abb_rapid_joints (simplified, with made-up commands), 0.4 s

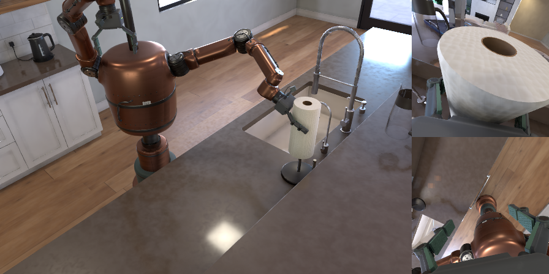R joints 152 31 -120 43 -23 115 -141, 431 31 706, 0 0 -100, 0 -100 0, 138. L joints 81 113 -95 86 -131 40 74, 504 871 335, 54 71 -45, 80 -60 0, 111. Torso joints 529. Camera 1874 435 1333, -80 -3 -60, 1 100 -6
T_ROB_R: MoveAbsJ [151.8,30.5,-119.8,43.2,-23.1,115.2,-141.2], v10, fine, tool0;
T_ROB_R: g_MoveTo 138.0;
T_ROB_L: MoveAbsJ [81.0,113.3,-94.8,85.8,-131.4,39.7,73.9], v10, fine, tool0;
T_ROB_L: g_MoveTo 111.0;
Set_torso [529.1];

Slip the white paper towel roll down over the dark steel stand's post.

T_ROB_R: MoveAbsJ [151.8,30.6,-119.8,43.3,-23.1,115.2,-141.2], v10, fine, tool0;
T_ROB_L: MoveAbsJ [74.0,107.5,-99.4,86.3,-145.2,36.9,93.9], v300, fine, tool0;
T_ROB_L: g_MoveTo 109.0;
